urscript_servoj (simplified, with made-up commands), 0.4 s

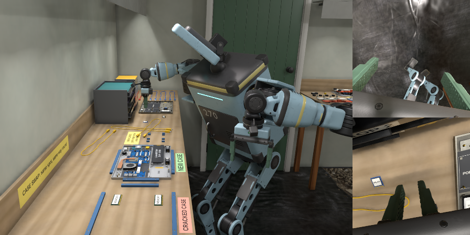R joints 109 136 -89 105 96 -81 4, 99 -687 85, 0 0 -100, -59 -81 0, 24. L joints 137 90 -93 135 -80 100 -106, 334 389 153, 0 0 -100, 47 -88 0, 110. Torso joints 364. Base. Camera 1128 1029 591, -57 -77 -28, -80 59 1
right: servoj([1.9064, 2.3817, -1.5605, 1.8375, 1.6768, -1.4186, 0.0765])
right: rq_move(199)
left: servoj([2.3869, 1.5657, -1.6152, 2.3516, -1.3969, 1.7461, -1.8534])
left: rq_move(0)
set_torso([0.364])
set_base([0.000, 0.000, 0.0000])

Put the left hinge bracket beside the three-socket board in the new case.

right: servoj([1.9395, 2.2671, -1.5989, 1.4173, 1.6903, -1.4367, -0.2284])
left: servoj([2.3883, 1.5649, -1.6138, 2.3511, -1.3957, 1.7478, -1.8529])
